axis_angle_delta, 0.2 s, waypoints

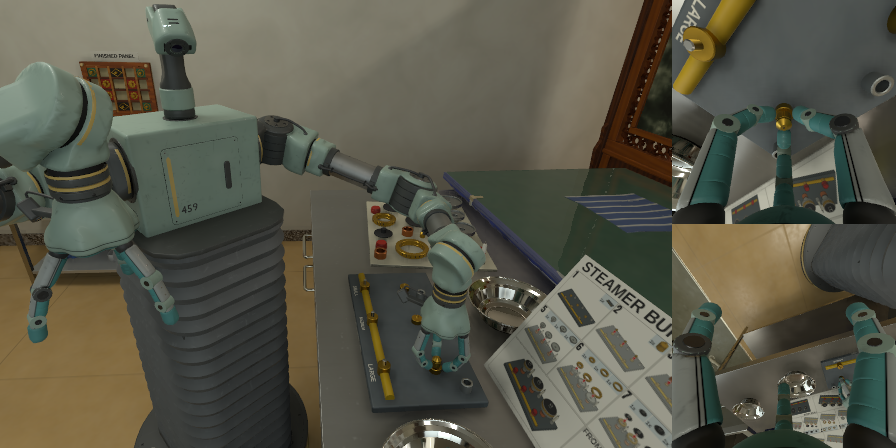R 367 -265 317, 0 0 -100, 0 100 0, 142, tips 0 -82 147, 71 41 147, -71 41 147. L 578 209 48, 1 0 -100, -62 79 0, 24, tips 0 20 147, 17 -10 146, -17 -10 147. Base. Camera 853 -349 641, -64 62 -45, 69 72 2

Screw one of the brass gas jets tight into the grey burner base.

right position: 0.0 0.0 0.0
left position: 0.0 0.0 0.1; rotation: 0.00 0.00 1.00 17.0; gripper: 2.3; index: 0.0 0.0 0.0; middle: 0.0 0.0 0.0
base: 0.0 0.0 0.0
